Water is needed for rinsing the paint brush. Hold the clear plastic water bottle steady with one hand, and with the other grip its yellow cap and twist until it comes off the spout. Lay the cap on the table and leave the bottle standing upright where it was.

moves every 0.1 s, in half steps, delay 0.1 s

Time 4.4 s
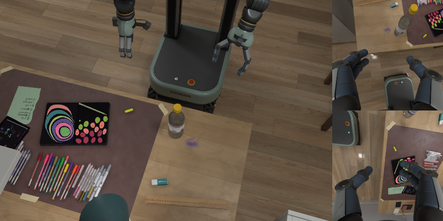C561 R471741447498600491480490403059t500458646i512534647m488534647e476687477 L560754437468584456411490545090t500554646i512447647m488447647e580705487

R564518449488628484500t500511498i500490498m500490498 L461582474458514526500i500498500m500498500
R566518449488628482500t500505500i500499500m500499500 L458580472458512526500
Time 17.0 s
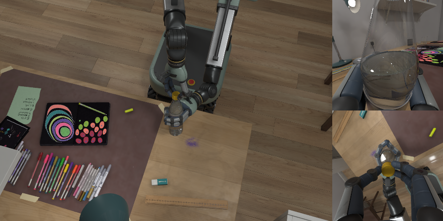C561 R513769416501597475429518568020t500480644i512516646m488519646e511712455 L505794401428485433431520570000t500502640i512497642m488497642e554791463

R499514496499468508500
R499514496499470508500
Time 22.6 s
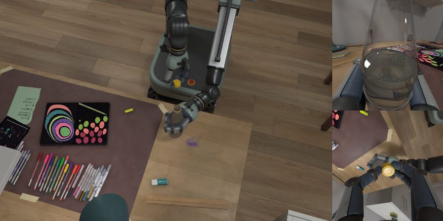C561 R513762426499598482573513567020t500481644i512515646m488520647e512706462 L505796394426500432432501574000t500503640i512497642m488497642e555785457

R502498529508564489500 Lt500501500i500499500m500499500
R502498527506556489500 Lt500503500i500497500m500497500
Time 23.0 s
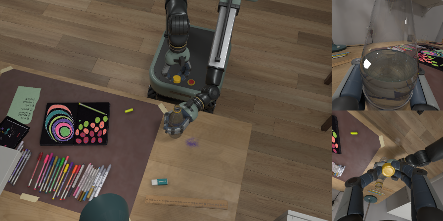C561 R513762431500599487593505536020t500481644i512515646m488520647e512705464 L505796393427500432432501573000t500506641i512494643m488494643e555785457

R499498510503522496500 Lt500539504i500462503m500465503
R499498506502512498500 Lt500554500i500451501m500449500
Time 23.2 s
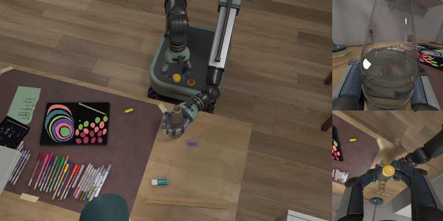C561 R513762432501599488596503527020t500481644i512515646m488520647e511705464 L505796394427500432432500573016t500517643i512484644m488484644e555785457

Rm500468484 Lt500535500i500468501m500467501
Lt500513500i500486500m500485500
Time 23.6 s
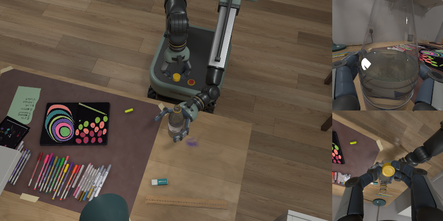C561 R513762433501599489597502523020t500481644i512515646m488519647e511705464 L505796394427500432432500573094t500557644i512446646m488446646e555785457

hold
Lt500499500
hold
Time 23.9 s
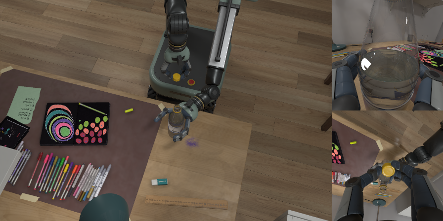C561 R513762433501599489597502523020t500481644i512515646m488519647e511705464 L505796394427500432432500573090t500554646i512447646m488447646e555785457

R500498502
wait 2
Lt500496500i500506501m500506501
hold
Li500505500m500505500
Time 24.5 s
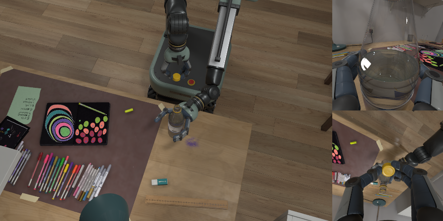C561 R513762433501599489597502523020t500481644i512515646m488519647e511705464 L505796394427500432432500573089t500553646i512448646m488448646e555785457

Lt500498500
Lt500498500
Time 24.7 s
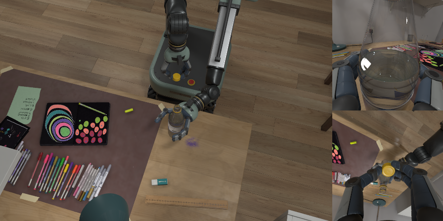C561 R513762433501599489597502523020t500481644i512515646m488519647e511705464 L505796394427500432432500573081t500550646i512452647m488453647e555785457

Lt500501500i500502500m500502500
Lt500492500i500508500m500508500
Lt500497500i500503500m500503500
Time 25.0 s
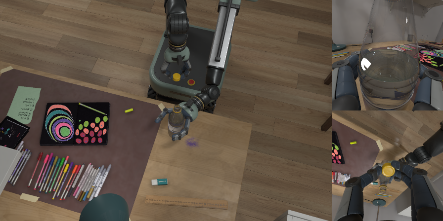C561 R513762433501599489597502523020t500481644i512515646m488519647e511705464 L505796394427500432432500573079t500550646i512453647m488453647e555785457

L504498503t500499500i500500501m500500501
L509498507t500505500i500494500m500494500
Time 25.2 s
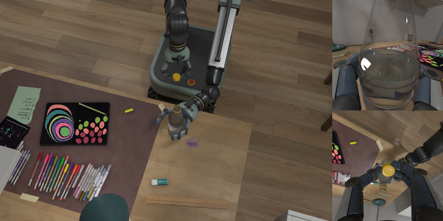C561 R513762433501599489597502523020t500481644i512515646m488519647e511705464 L505796394427500432432500573071t500546646i512457647m488457647e555785457

L520498519t500507500i500492500m500492500
L534498533t500507500i500492500m500492500
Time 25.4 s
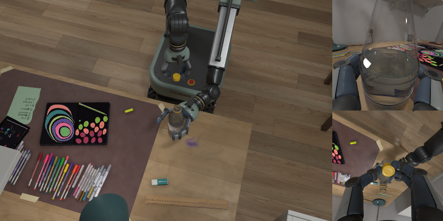C561 R513762433501599489597502523020t500481644i512515646m488519647e511705464 L506796394427500432432500573078t500549646i512454647m488454647e556785457

L552498548i500495500
L570496561
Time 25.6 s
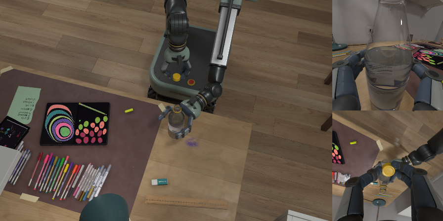C561 R513762433501599489597502523020t500481644i512515646m488519647e511705464 L509796397427500432432500573087t500553646i512449647m488449647e558785460

R500502502 L585496571
R500508500 L596494576
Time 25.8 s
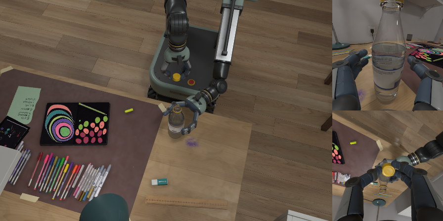C561 R513762433501599489597502523020t500481644i512515646m488519647e511705464 L515796403427500432432500573090t500554646i512448647m488447647e563784464

R500522498 L604492576
R501540496 L609490572
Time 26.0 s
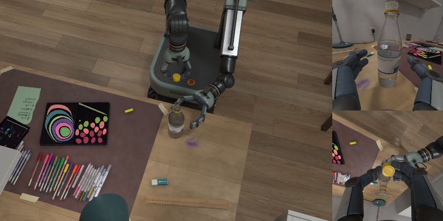C561 R513763433501599489597502523020t500481644i512515646m488519647e511706464 L524796409427500432432500573090t500554646i512448647m488447647e570784471

R501560494t500532483i500474488 L610486564
R501580492 L609484556
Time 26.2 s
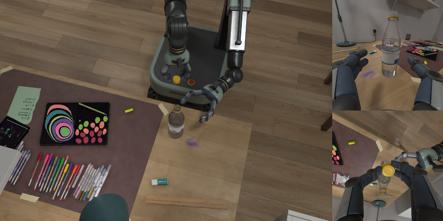C561 R513767432501599489597502523020t500481644i512515646m488519647e511708464 L534795416427500432432500573090t500554646i512448647m488447647e578782477

R501598490 L601484543
R502616488 L587484531
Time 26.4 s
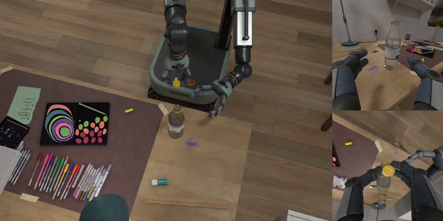C561 R513775431501599489597502523020t500481644i512515646m488519647e511713463 L543794420427500432432500573090t500554646i512448647m488447647e586781482

R502626486 L566486518
R500630486 L545488508
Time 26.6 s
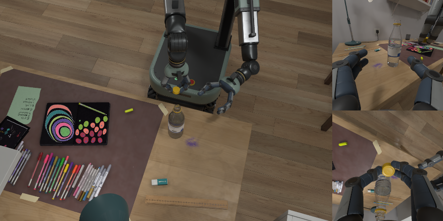C561 R514785430501599489597502523020t500481644i512515646m488519647e512722462 L551792423427500432432500573090t500554646i512448647m488447647e592780485

R500624486 L528492504
R500616488
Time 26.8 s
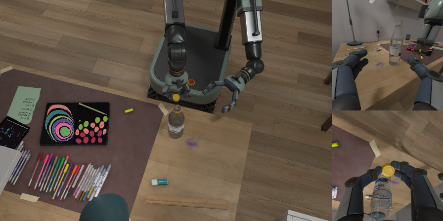C561 R514796429501599489597502523020t500481644i512515646m488519647e512732461 L555792423427500432432500573090t500554646i512448647m488447647e596779486

R501600490 L504496501
R501582492
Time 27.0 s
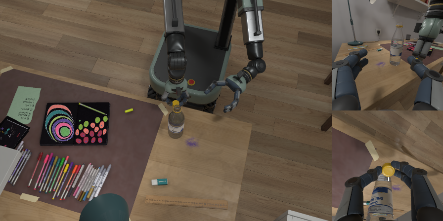C561 R514807428501599489597502523020t500481644i512515646m488519647e512741460 L556791423427500432432500573090t500554646i512448647m488447647e597778486

R501560494
R501540496
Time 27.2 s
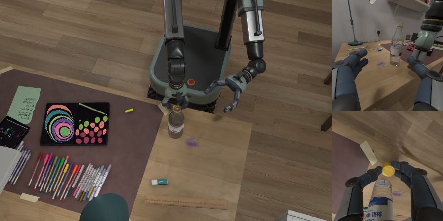C561 R514814427501599489597502523020t500481644i512515646m488519647e512747459 L556791423427500432432500573090t500554646i512448647m488447647e598778486

R501526496
R500518500
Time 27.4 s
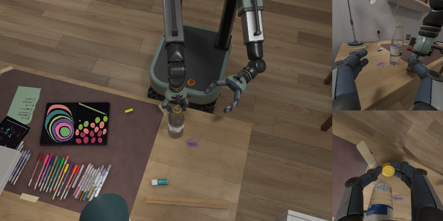C561 R514817427501599489597502523020t500481644i512515646m488519647e512751458 L556791423427500432432500573090t500554646i512448647m488447647e597778486

R498512500
hold
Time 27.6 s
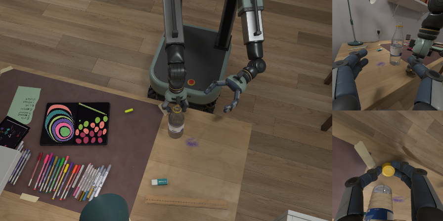C561 R514819427501599489597502523020t500481644i512515646m488519647e512753458 L556791423427500432432500573090t500554646i512448647m488447647e597778486

hold
Rt500525488i500481491m500475489
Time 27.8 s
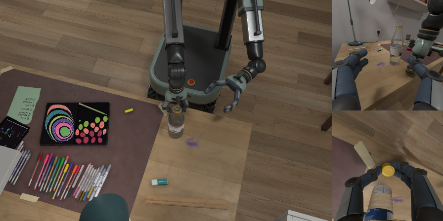C561 R514819427501599489597502523020t500481644i512515646m488519647e512753458 L556791424427500432432500573090t500554646i512448647m488447647e597778486

Rt500509497i500493498m500491497
Rt500499500i500501500m500501500
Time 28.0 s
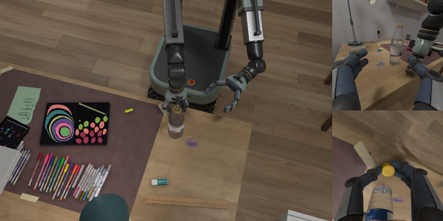C561 R514819427501599489597502523020t500480644i512515646m488519647e512753458 L556791424427500432432500573090t500554646i512448647m488447647e597778486

Rt500497500i500503500m500503500
Rt500496500i500505501m500505500
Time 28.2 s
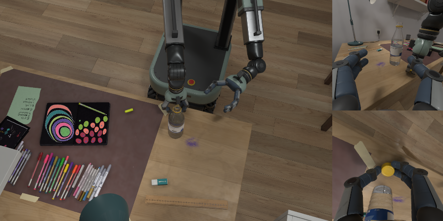C561 R514819426501599489597502523024t500478645i512516645m488521647e512753458 L556791424427500432432500573090t500554646i512448647m488447647e597778486

Rt500493500i500513501m500508500
Rt500492501i500515502m500506500
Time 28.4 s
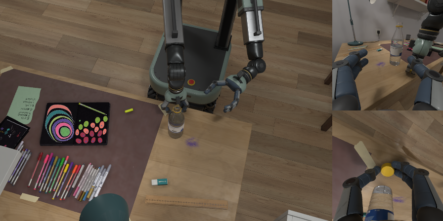C561 R514819426501599489597502523028t500475645i512516645m488523647e512753458 L556791423427500432432500573090t500554646i512448647m488447647e597778486

Rt500496501i500516502m500503500
R502500502t500497501i500519502m500505500
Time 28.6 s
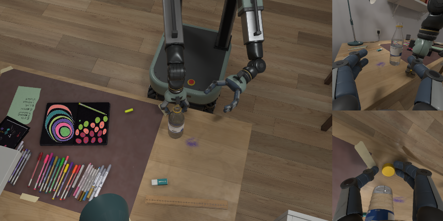C561 R514819426501599489597502523038t500470645i512522645m488527647e512753458 L556791423427500432432500573090t500554646i512448647m488447647e597778486

R502494502i500518502m500504500
R501482504i500516502m500503500
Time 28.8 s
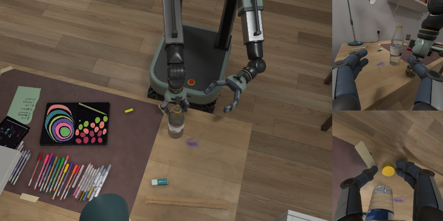C561 R514819427501599489597502523043t500469646i512529645m488529647e512753458 L556791423427500432432500573090t500554646i512448647m488447647e597778486

R501460508i500511501
R498436514i500499501
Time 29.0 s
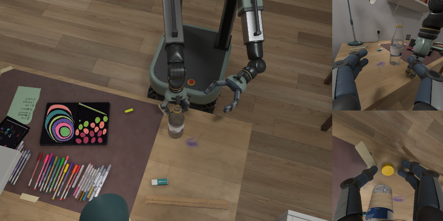C561 R514817427501599489597502523050t500469646i512539647m488531647e512752458 L556791423427500432432500573090t500554646i512448647m488447647e597778486

R498414526i500492500
R497402536i500491500
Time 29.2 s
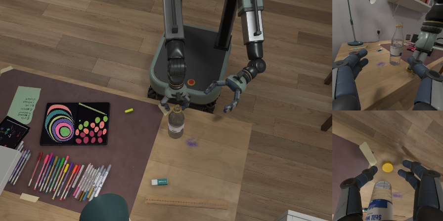C561 R514812428501599489597502523050t500469646i512539647m488531647e512748459 L556791423427500432432500573090t500554646i512448647m488447647e597778486

R497400550
R496406558
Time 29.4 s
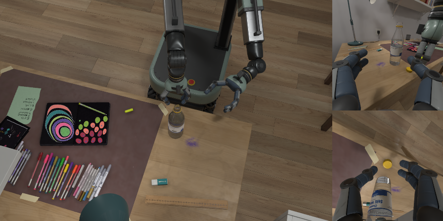C561 R514803431501599488597502523047t500469646i512534647m488531647e512741462 L556791423427500432432500573090t500554646i512448647m488447647e597778486

R495420562i500498500
R495434562
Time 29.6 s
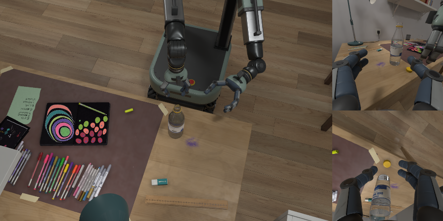C561 R513795437501599488597502523046t500469646i512532647m488531647e512734467 L556791423427500432432500573090t500554646i512448647m488447647e597778486

R495454550
R497472534
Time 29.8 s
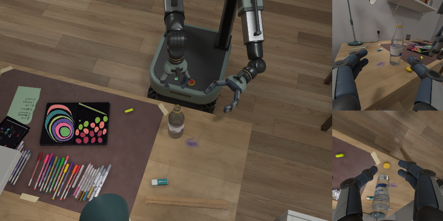C561 R513790442501599488597502523046t500469646i512531647m488531647e511729473 L556791423427500432432500573090t500554646i512448647m488447647e597778486

R497486518
hold
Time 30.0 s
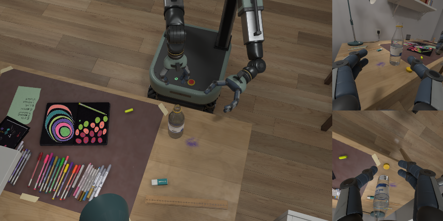C561 R513788445501599488597502523046t500469646i512531647m488531647e511727476 L556791423427500432432500573090t500554646i512448647m488447647e597778486

hold
hold
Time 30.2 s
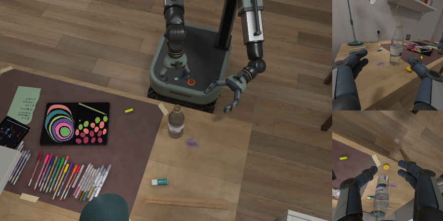C561 R513787445501599489597502523046t500469646i512531647m488531647e511726477 L556791423427500432432500573090t500554646i512448647m488447647e597778486

hold
hold
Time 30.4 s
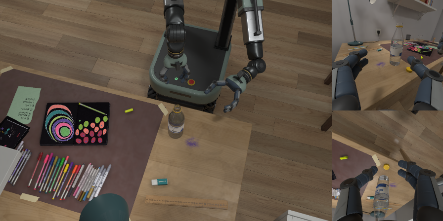C561 R513787445501599489597502523046t500469646i512531647m488531647e511726477 L556791423427500432432500573090t500554646i512448647m488447647e597778486

hold
hold
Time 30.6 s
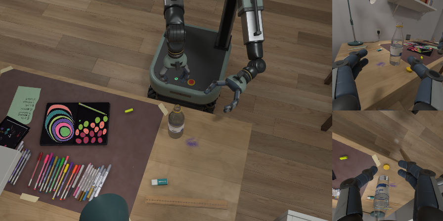C561 R513787445501599489597502523046t500469646i512531647m488531647e511726477 L556791423427500432432500573090t500554646i512448647m488447647e597778486

hold
hold
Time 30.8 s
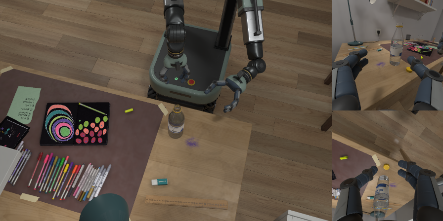C561 R513787445501599489597502523046t500469646i512531647m488531647e511726477 L556791423427500432432500573090t500554646i512448647m488447647e597778486

done
